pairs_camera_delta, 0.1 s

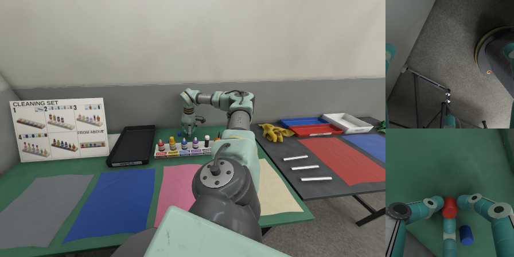R -23 30 811, -1 81 58, -82 33 -47, 22, tips 0 -18 147, 17 10 147, -17 9 147. L -586 353 -15, 0 81 58, 36 -54 76, 142, tips 0 82 147, 71 -41 147, -71 -41 147. Base. Head -69 35. Camera 518, 0 -81 -58

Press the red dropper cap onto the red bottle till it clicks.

R: position x=+0 y=+0 z=+0 grip=-19 thumb thumb_x=+0 thumb_y=+5 thumb_z=+0 index index_x=-5 index_y=-3 index_z=+0 middle middle_x=+5 middle_y=-2 middle_z=+0 | L: position x=+0 y=+0 z=+0 rotation rx=+0.1 ry=+0.0 rz=+0.0 | base forward=+0 left=+0 turn_left=+0.0 | head pan=+0.1 tilt=+0.0
